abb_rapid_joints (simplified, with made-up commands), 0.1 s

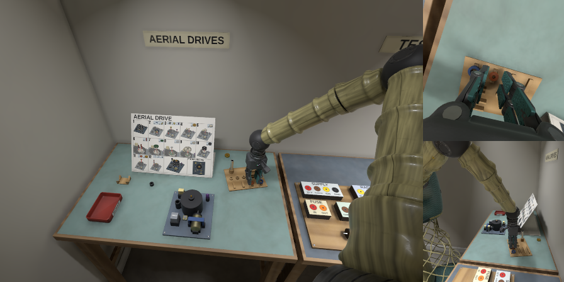R joints 125 58 13 106 -81 -42 51, 614 -516 869, -1 1 -100, 33 94 0, 29. Torso joints 774. Base. Head -28 39. Camera 126 -41 1633, 69 -36 -63, -46 -89 0
MoveAbsJ [125.0,57.8,12.9,106.4,-80.7,-41.8,51.0], v10, fine, tool0;
g_MoveTo 29.3;
Set_torso [774.4];
Set_base [0.0,0.0,0.0];
Set_head [-27.5,39.4];

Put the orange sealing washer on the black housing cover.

MoveAbsJ [123.4,57.2,13.0,105.9,-81.1,-40.3,51.5], v80, fine, tool0;
g_MoveTo 29.1;
Set_base [0.1,0.0,0.0];
